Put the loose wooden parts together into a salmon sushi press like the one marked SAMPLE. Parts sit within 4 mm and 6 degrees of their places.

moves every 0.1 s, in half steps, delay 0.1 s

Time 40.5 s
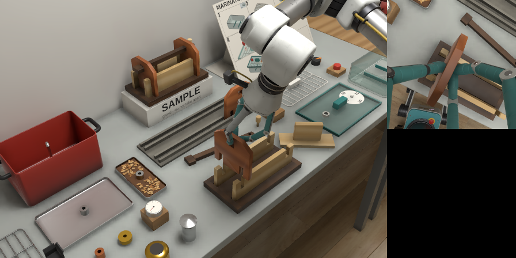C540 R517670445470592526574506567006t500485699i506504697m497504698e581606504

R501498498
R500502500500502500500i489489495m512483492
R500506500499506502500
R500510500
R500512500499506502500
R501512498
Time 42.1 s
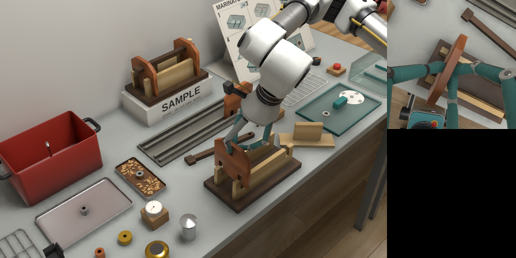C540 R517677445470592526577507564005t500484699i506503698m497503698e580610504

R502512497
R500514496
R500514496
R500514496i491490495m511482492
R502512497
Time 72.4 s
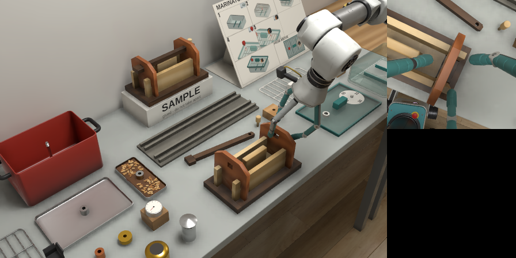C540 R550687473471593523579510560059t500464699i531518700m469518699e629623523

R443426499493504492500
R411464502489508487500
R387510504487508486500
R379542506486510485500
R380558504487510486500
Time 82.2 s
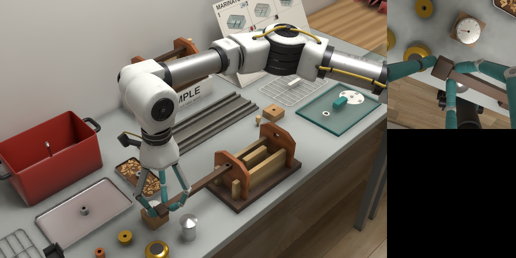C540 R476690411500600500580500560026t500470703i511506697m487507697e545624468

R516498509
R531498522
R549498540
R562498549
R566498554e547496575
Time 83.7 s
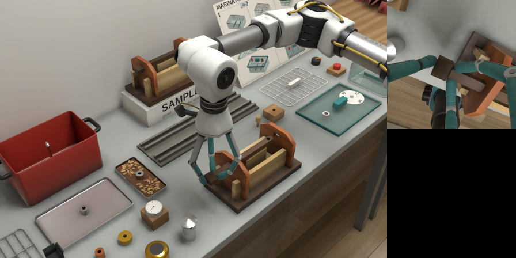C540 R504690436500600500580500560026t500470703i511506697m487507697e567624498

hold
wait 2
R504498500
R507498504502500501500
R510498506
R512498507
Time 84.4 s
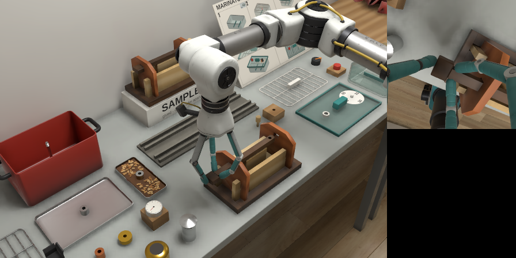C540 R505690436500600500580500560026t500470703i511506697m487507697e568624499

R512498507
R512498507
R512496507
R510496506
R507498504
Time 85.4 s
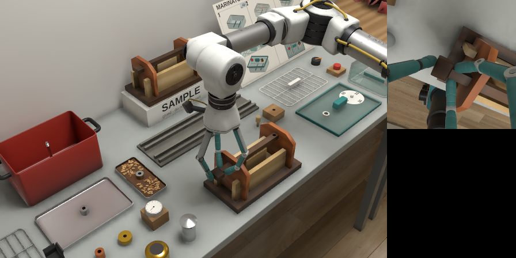C540 R508690439500600500580500560026t500470703i511506697m487507697e571624502

Rt500499500i505503498m495502498
Rt500499500i508505500m492504500
Ri508505503m495504502
Ri504503503m497503503
Ri501501502
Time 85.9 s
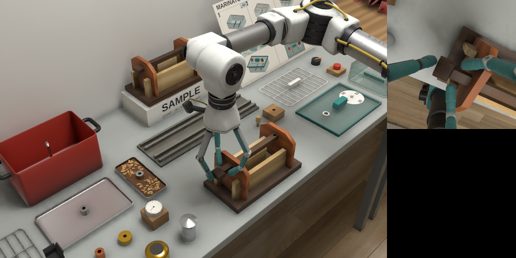C540 R509690439500600500580500560042t500469703i521512697m477513697e571624501

Ri500500501
Ri501500501
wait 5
R499498497
hold
hold
Rt500515497
hold
Rt500515496
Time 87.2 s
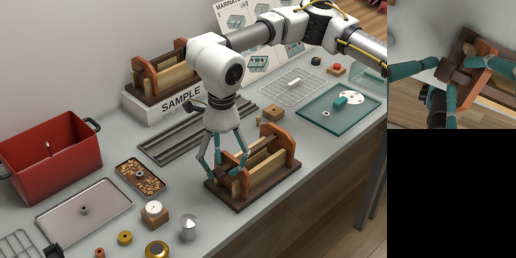C540 R508690439500600500580500560038t500478702i523513699m477513699e571624501

Rt500512497
Rt500510498
Rt500509499
Rt500507499
hold
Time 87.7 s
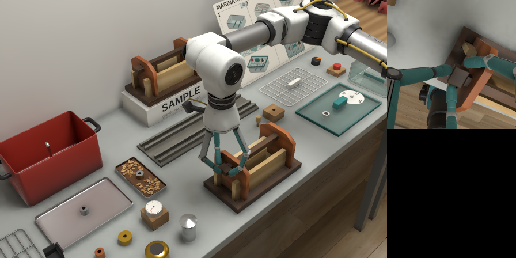C540 R508690439500600500580500560026t500495698i523513699m477513699e571624501

hold
hold
hold
R500478496t500479502i496498500m504498500
R503456499499502502500t500474502i500501500m500500501
R508430514500508504500i501501500
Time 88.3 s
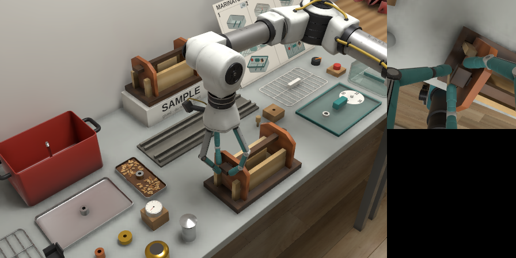C540 R508689439500600500580500560030t500486699i522512699m478513699e571624501

R519418534502514508500m498501500
R533436563504524514500
R544462583505532519500
R551488599504538521500
R555498605504542521500e622500566
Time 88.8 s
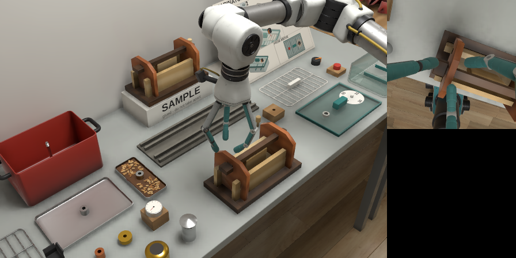C540 R513677450491600502587506548042t500473700i523514699m477513699e581618507

R554504610503544518500
R555506613503546515500
R556510615501546510500
R554514619500546504500
R552516618497546498500
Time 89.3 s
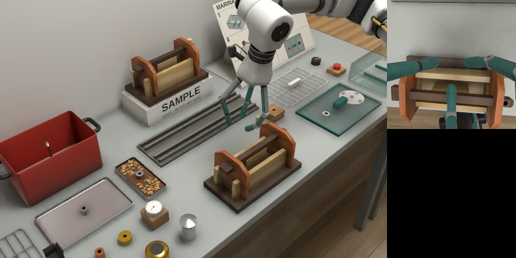C540 R523678474481598508597517520042t500473700i524514699m477513699e605619519

R550518617493546492500
R549520616489544487500
R548524613488544484500
R545534609488542481500e553520508
R543546606488540481500
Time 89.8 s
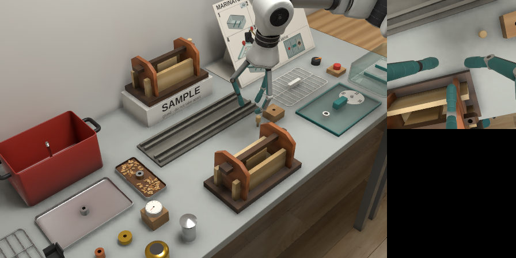C540 R534683498490599506599510487042t500473700i524514699m477513699e622625523

R535568587488534484500
R528584567491526488500
R518584541495516493500
R510566519
R504540505
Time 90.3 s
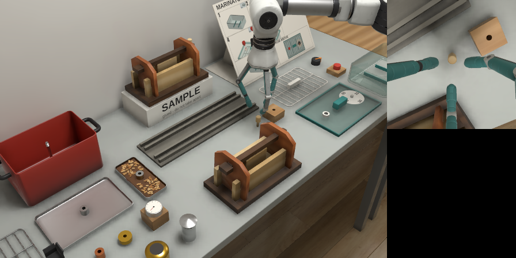C540 R541698513501600499595499468042t500473700i524514699m477513699e628630523

hold
hold
hold
hold
R500510496t500503500i498499500m502499500
R499522495t500505500i496498500m504498500
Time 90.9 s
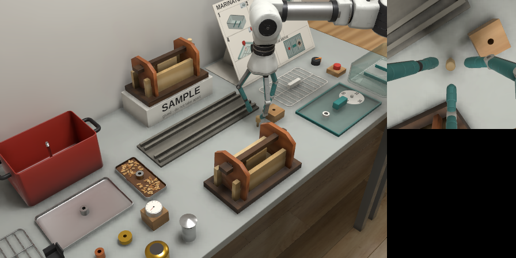C540 R541702513501600500594499467042t500473700i524514699m477513699e629632524

R499532495502502501500t500501500i500499500m501500500
R498532496t500504499i495497499m506497499
R499520497t500501500i499499500m501499500
Rt500504499i496498499m504497499
Rt500500501i500500501m499500501
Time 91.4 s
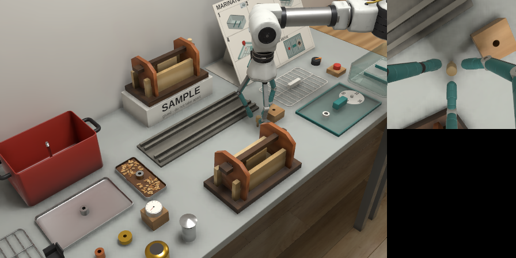C540 R541707513501600500594500466031t500478699i519511699m482511699e629634524

hold
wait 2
Rt500506500i495497500m505497500
hold
Rt500506500i495497500m505497500
Rt500506500i495497500m505497500
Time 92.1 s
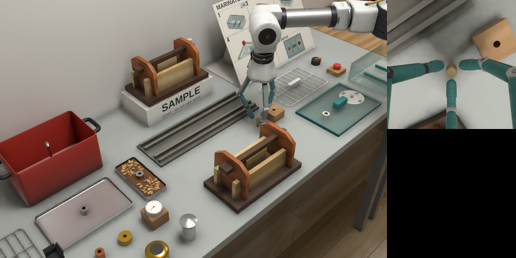C540 R541707513500600500594500466022t500483700i515509700m485509700e629635524

Rt500506500i495497500m505497500
Rt500506500i495497500m505497500
Rt500503499i497498499m504498499
Rt500505498i494496497m507496497
hold
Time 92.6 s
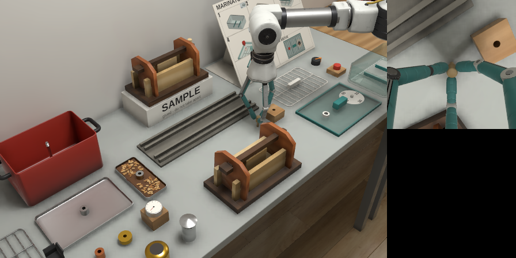C540 R541707513500600500594500466013t500488701i512507701m489507701e629635524

Ri494497497m506496497
hold
hold
R500480496
R503458490
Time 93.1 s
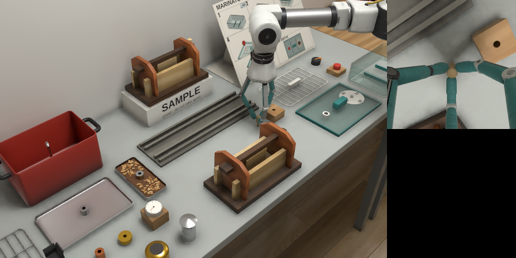C540 R541707513500600500594500466012t500489700i511506699m489506700e629635524

R506430473
R513414454e505466499
R519408430
R525410413
R529414401499498497500
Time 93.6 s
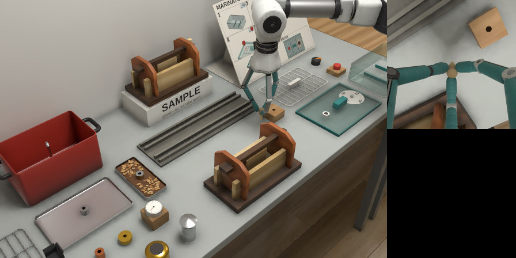C540 R542695508500600501594500466012t500489700i511506699m489506700e629630523

R529416397
R528416396
R528418396
R528430399
R527450405
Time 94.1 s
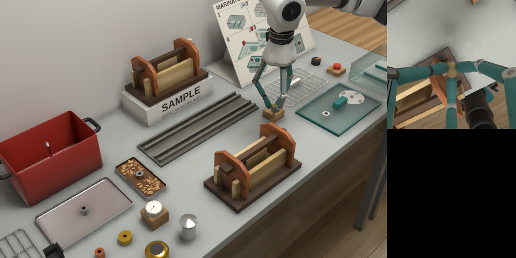C540 R548678488500600501594500467012t500489700i511507699m489506700e626623523

R522482430e489486496
R512510459e500498500
R507518481
R502514492498500499500
hold
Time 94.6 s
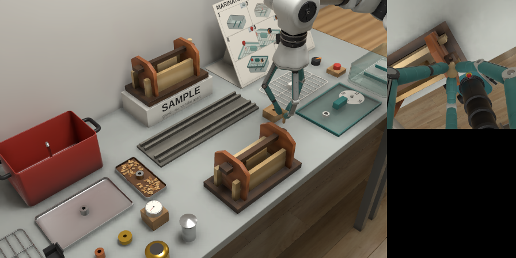C540 R552674475501600501594499467012t500489700i511507699m489506700e623620522

hold
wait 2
R499502497499500502500
R499506497i495498499m506497498
R499510497
R499510497501500503500
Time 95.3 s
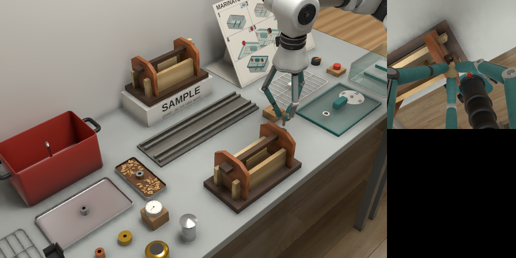C540 R552676475501600500594499467012t500489700i511507699m489506700e624621522

R499510497500500504500
R499510497
R499512497
R499512497
R499512497
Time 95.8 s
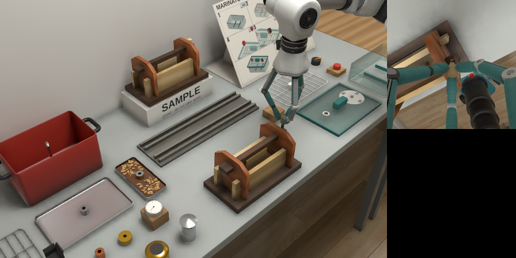C540 R551678475499600499594501467012t500489700i511507700m489507700e625622522

R502512497
R502512497
R500512496
R499510497
R499510497
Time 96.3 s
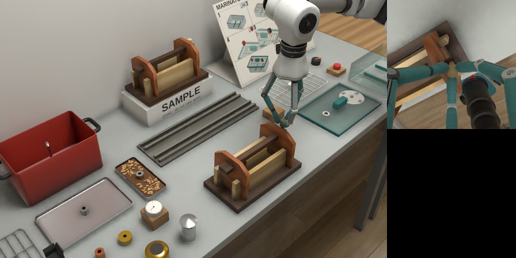C540 R551681475499600499594501467012t500489700i511507700m489507700e625623523

hold
hold
R500498496
hold
hold
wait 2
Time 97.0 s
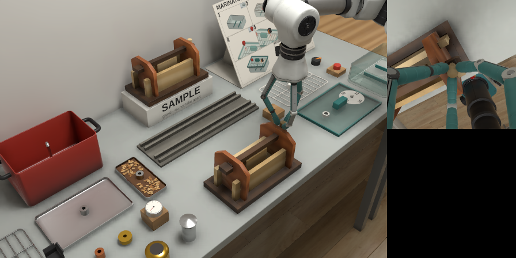C540 R551683475499600499594501467012t500489700i512507700m489507700e625624523

hold
Rt500503499i495498499m504497499
Rt500501500i498499500m501499500
Rt500499500i501500500m499500500
Rt500498500i501501500m499501500
Rt500498500i502501500m498501500
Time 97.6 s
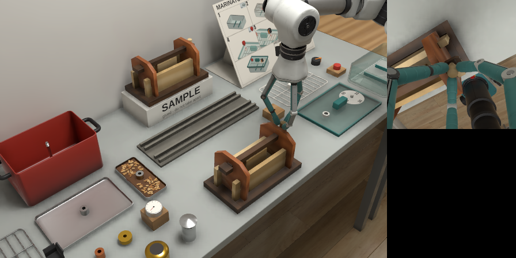C540 R551683475499600499594501467014t500489700i512507700m489508700e625624523

Rt500497500i502501500m498501500
Rt500494500i504502500m496502500
Rt500493500i502501500m495502500
hold
Rt500497500i500499499m497501500
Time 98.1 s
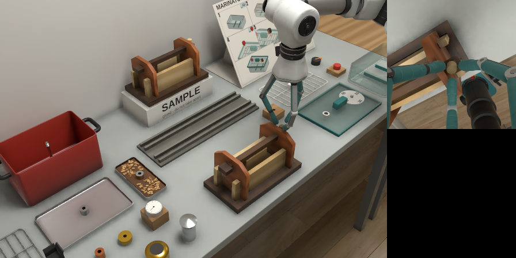C540 R551683475499600499594501467023t500482700i516510700m485510700e625624523

Rm497500500
hold
R502496497t500501500m499499500
R502484497t500504499i495498499m504497499
R502472497m506497499
R499462497t500503499i495497499
R499464497t500499501i503502501m498501501
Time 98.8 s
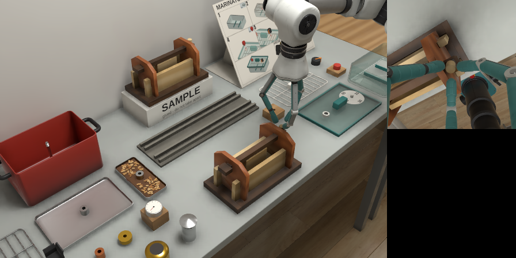C540 R551681475499600499594501467018t500483699i512507699m487508699e625623523

R499472497
hold
hold
hold
hold
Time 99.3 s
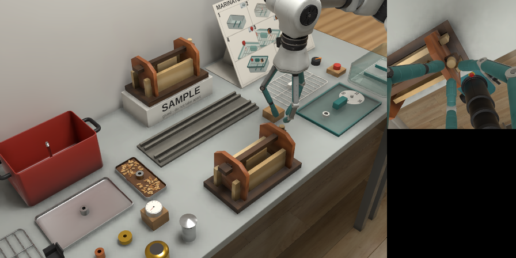C540 R551676475499600499594501467022t500482700i515509700m485509700e625621522

R502476497t500495500i505503500m495503500
R503450495502500504500t500489500i510505500m490506500
R509416492507500511500t500485500i513508500m486508500
R517394487514500520500t500484500i515508500m485509500
R524388482520500530500t500484500i515509500m485509500
R530394480522500534500t500488500i511506500m489506500e553454492
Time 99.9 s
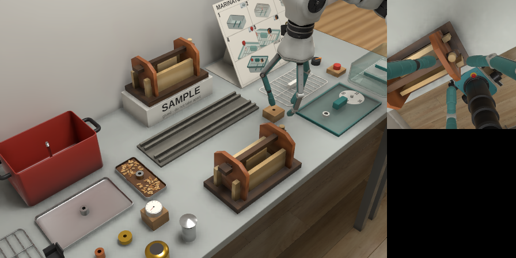C540 R552666475494600502594507467055t500466700i529517700m471517700e626617522

R527416481521500531500
R521438484517500523500
R511464488510500515500
hold
hold
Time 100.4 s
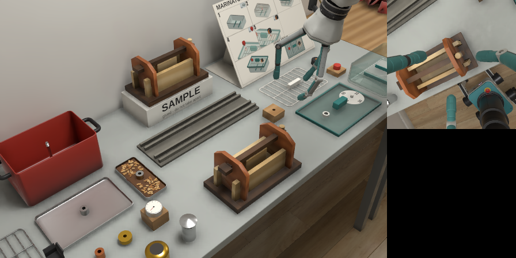C540 R555649473474595515591529470079t500454700i540523700m460523700e633609520

hold
hold
hold
hold
hold
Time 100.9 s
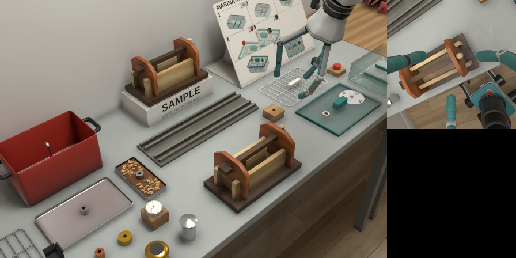C540 R555649472473595516590530470079t500454700i540523700m460523700e633609520

hold
hold
hold
hold
hold
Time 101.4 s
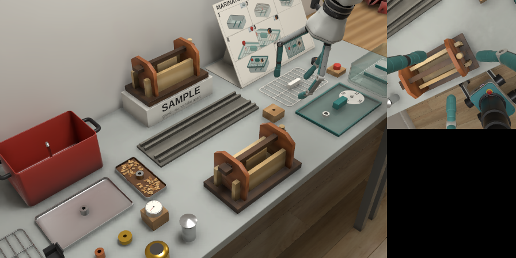C540 R555649472473595516590530470079t500454700i540523700m460523700e633609520

done
